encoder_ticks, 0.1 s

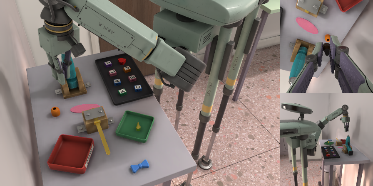R joints -45 122 56 81 56 115 -145, 658 -69 1215, 7 -13 -99, 100 -3 7, 12. Torso joints 617. Base. Camera 955 467 1696, -55 -47 -69, -66 75 1
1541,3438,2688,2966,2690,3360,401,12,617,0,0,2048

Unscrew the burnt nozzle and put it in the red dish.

1521,3430,2737,2923,2731,3358,502,0,616,0,0,2048
